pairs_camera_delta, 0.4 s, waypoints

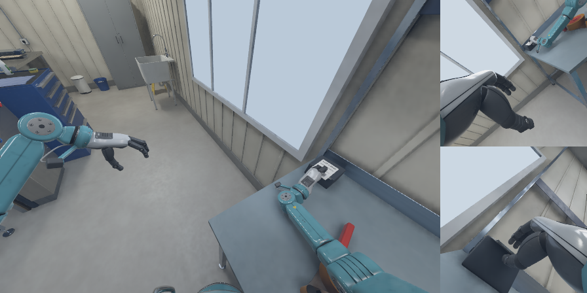R 448 123 673, 77 -3 64, 34 -83 -45, 26, tips 15 26 125, 21 67 125, 4 68 125. L -304 47 512, 15 67 73, -85 46 -25, 73, tips 21 -2 124, 21 -90 125, 4 -90 125. Base. Head 0 42. Camera 620, 0 -74 -67

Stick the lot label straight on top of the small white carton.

R: position x=+0 y=+0 z=+0 rotation rx=+0.0 ry=-0.1 rz=-0.1 grip=-6 thumb thumb_x=+0 thumb_y=+5 thumb_z=+0 index index_x=+0 index_y=-4 index_z=+0 middle middle_x=+0 middle_y=-3 middle_z=+0 | L: position x=+0 y=+0 z=+0 rotation rx=+0.2 ry=-0.3 rz=-0.3 grip=+1 thumb thumb_x=+0 thumb_y=+0 thumb_z=+0 index index_x=+0 index_y=+0 index_z=+0 middle middle_x=+0 middle_y=+0 middle_z=+0 | base forward=+0 left=+0 turn_left=+0.0
